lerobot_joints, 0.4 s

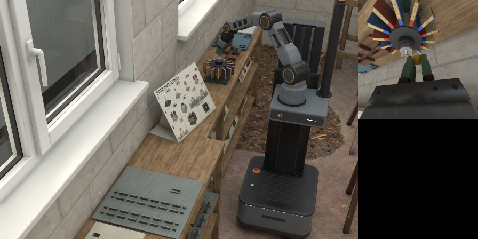R joints 125 37 84 9 38 -20, -268 -492 208, -13 -35 -93, 93 -37 1, 17. Torso joints 489. Base. Camera 2450 108 1437, -81 -26 -53, -30 95 0
{"j1.pos": 125.5, "j2.pos": 36.5, "j3.pos": 84.2, "j4.pos": 9.2, "j5.pos": 38.3, "j6.pos": -20.1, "grip.pos": 18, "t1.pos": 489.2, "forward.pos": 0.0, "left.pos": 0.0, "turn_left.pos": 0.0}

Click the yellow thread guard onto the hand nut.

{"j1.pos": 128.1, "j2.pos": 43.0, "j3.pos": 73.9, "j4.pos": 8.8, "j5.pos": 41.8, "j6.pos": -20.6, "grip.pos": 0, "t1.pos": 489.3, "forward.pos": -0.2, "left.pos": 0.0, "turn_left.pos": 0.0}
